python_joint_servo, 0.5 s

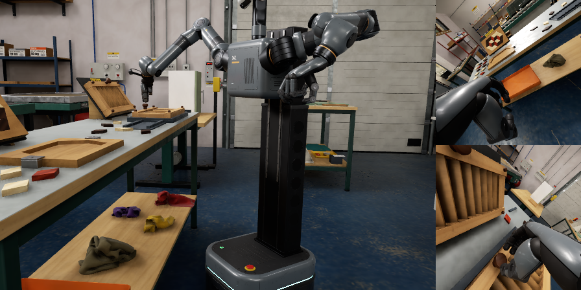R joints 9 132 -49 114 83 -63 126, 323 -680 956, -1 -2 -100, -36 -93 2, 27, tips 14 24 123, 25 66 124, 6 68 124, -14 43 56. L joints 84 147 -97 118 133 -54 -51, 322 548 995, 1 0 -100, -91 42 -1, 12, tips 18 -27 107, 26 -66 109, 6 -44 75, -13 -40 67. Torso joints 617. Base. Camera 1055 1316 1051, -51 -84 -17, -85 52 2
right.servo_j([0.149, 2.309, -0.854, 1.988, 1.446, -1.097, 2.207])
right.gripper.move(0.027)
right.move_thumb(0.014, 0.024, 0.123)
right.move_index(0.025, 0.066, 0.124)
right.move_middle(0.006, 0.068, 0.124)
right.move_ring(-0.014, 0.043, 0.056)
left.servo_j([1.461, 2.559, -1.699, 2.066, 2.323, -0.944, -0.885])
left.gripper.move(0.012)
left.move_thumb(0.018, -0.027, 0.107)
left.move_index(0.026, -0.066, 0.109)
left.move_middle(0.006, -0.044, 0.075)
left.move_ring(-0.013, -0.040, 0.067)
torso.move(0.617)
base.move(0.000, 0.000, 0.000)

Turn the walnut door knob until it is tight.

right.servo_j([0.425, 2.475, -0.997, 2.114, 1.528, -1.180, 2.099])
right.gripper.move(0.046)
right.move_thumb(0.016, 0.015, 0.123)
right.move_index(0.026, 0.077, 0.124)
right.move_middle(0.006, 0.079, 0.124)
right.move_ring(-0.013, 0.040, 0.065)
left.servo_j([1.460, 2.558, -1.699, 2.066, 2.322, -0.942, -0.883])
left.move_middle(0.006, -0.043, 0.074)
